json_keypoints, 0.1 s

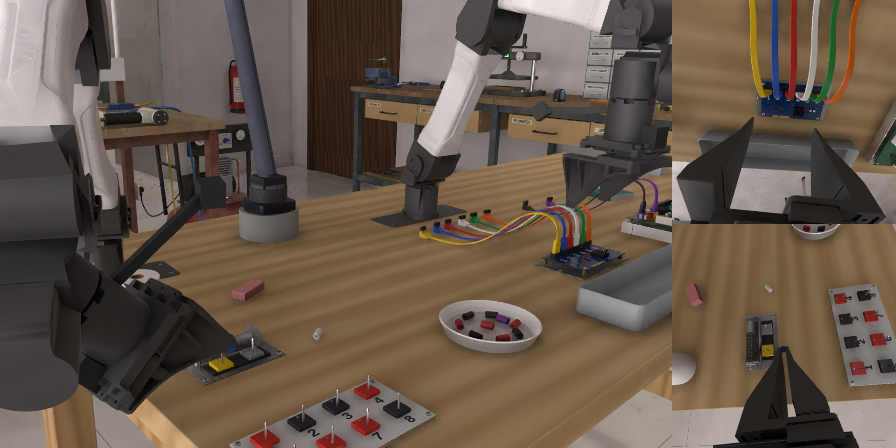R 396 -293 871, -7 67 -74, 99 13 3, 7. L 397 297 926, -2 0 -100, 5 100 0, 75. Camera 874 -530 1133, -76 59 -28, 61 79 1
{"right": {"points": [404.2, -373.7, 959.7, 382.7, -294.7, 870.9, 409.3, -291.1, 871.8]}, "left": {"points": [399.2, 297.0, 1045.7, 399.8, 344.3, 925.7, 395.0, 249.4, 925.8]}}

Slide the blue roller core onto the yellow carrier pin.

{"right": {"points": [393.9, -369.6, 958.9, 374.5, -291.8, 869.0, 394.3, -289.3, 869.1]}}
